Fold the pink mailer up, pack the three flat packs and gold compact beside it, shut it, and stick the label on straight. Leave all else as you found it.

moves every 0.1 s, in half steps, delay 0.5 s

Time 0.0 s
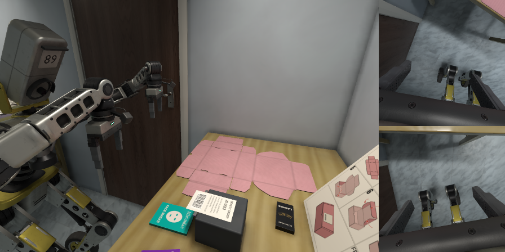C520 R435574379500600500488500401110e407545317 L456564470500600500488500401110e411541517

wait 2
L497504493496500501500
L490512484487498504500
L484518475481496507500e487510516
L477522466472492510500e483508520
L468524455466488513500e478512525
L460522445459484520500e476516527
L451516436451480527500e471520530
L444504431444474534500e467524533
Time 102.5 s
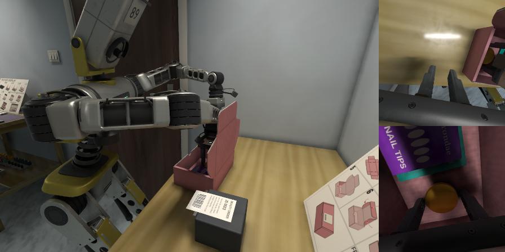C520 R521603419500600500412500547067e495526355 L530573461506598482457486411024e473515519

R435452409497416493500 L461398452504482503500e500436460
R435452409497416495500 L461398452502482502500e495434455
R435452409497414495500 L462406454502482500500e492442456
R433452409497414493500 L476442470e496464471
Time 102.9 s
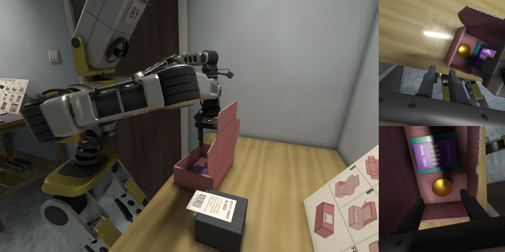C520 R518582416501600499407502536067e493512347 L522553451508598484469487406024e473504515

R433452411497416493500 L494480489500496502500
R435452411495416495500
R435454409495416495500
R435454409497416495500
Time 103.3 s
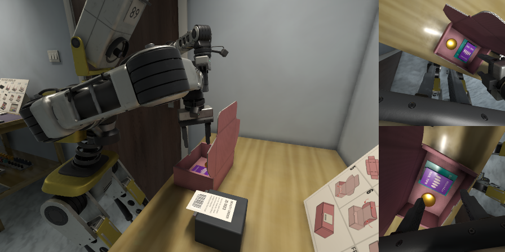C520 R503569395508600501405508470067e486506323 L513529440509599488484489402024e473491507

R438456416497420495500
R461472448498450498500
R487490482498482500500
R500500498
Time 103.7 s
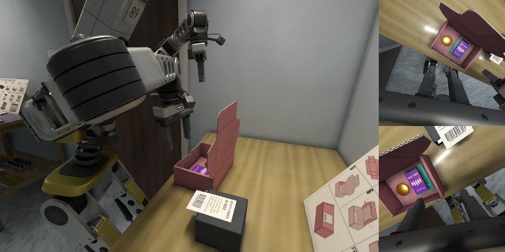C520 R489559375512599505441511420067e472505301 L510521436509599489489490401024e472486503

hold
hold
B507500500
B518500500
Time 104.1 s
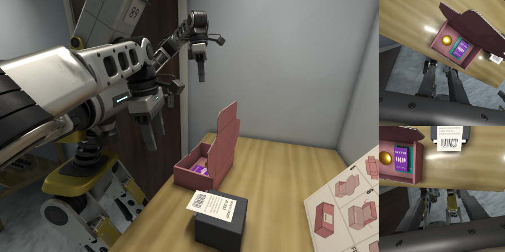C520 R477550359513599510490511401067e454511285 L510521435509599489489490401024e472487503

L504502501500500500500 B524500500
B517500500
hold
hold
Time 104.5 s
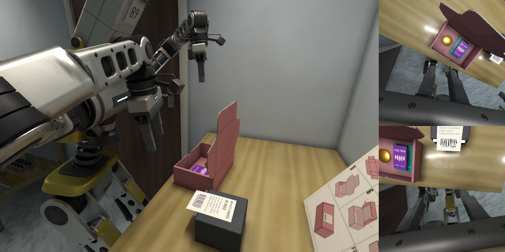C520 R477550359512599509491510401067e454511285 L510521436509599489489490401024e472487503

hold
hold
hold
hold
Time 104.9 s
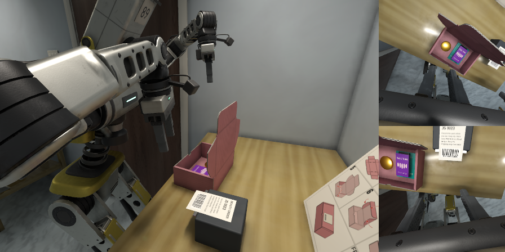C520 R486550358511599509491510401067e462511284 L518522435509599489489490401024e480487503

R500502500 L500502500
R500510500e500510500 L500510500e500510500
R500522500e500524500 L500522500e500524500
R500536500e500536500 L500536500e500536500
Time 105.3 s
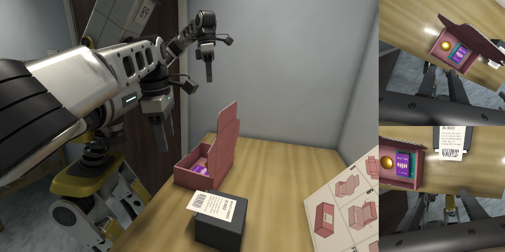C520 R485550358512599509491510401067e462511284 L517521435509599489489490401024e480487503

R500548500e500544500 L500548500e502544502
R500552500e500546498 L500552500e502546502
R500546500e500544500 L500546500e500542502
R500540500e500540500 L500540500e500540500
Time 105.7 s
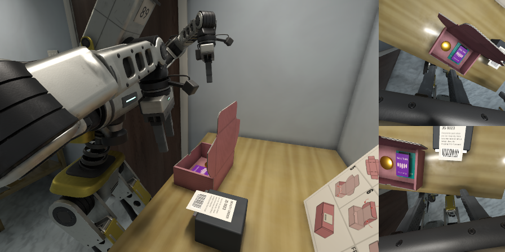C520 R485550358512599509491510401067e462512284 L517522435509599489489490401024e480487503

R500540500e500540500 L500538500e500540500
R500542500e500540500 L500540500e500540500
R500538500e500540500 L500540500e500540500
R500538500e500540500 L500540500e500540500
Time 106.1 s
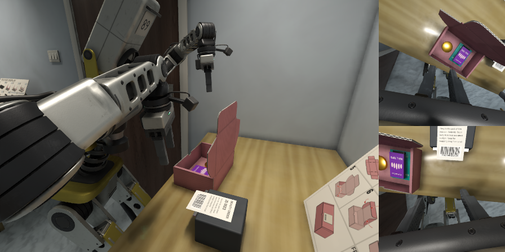C520 R485559358512599509491510401067e462521284 L517531435509599489489490401024e480496503

R500540500e500540500 L500540500e500540500
R500536500e500538500 L500534500e498538498
R500522500e500530502 L500522500e499530496
hold
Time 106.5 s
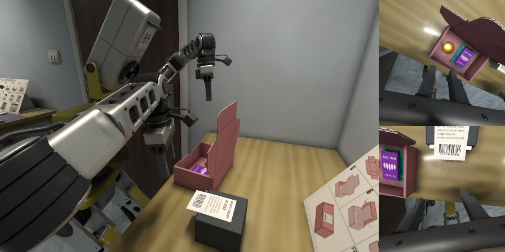C520 R485570358512599509491510401067e462530284 L517541435509599489489490401024e480505503

hold
hold
hold
hold
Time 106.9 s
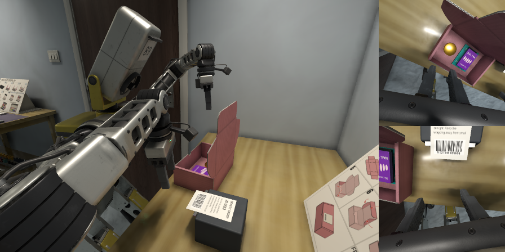C520 R485578358512599509491510401067e462538284 L517549435509599488489490401024e480513503

R514492504523520495465 L499552506501516490500
R529482508544538490460 L496604512505532483503
R550478502554544490460 L494626513505540479500e497554544
R570480492554538492472 L496624514505538479500e496552540
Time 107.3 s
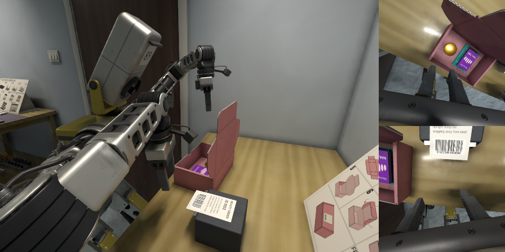C520 R485579358512599509491510401067e462540284 L517550435509599489489490401024e480515503

R586488479543524494500 L499616508504530484500e504548529
R596496470531510497500 L506606503501522490500e510540516
R594502482523504497500 L513594496501512494500
R580502504517502496500 L515580494500504498480
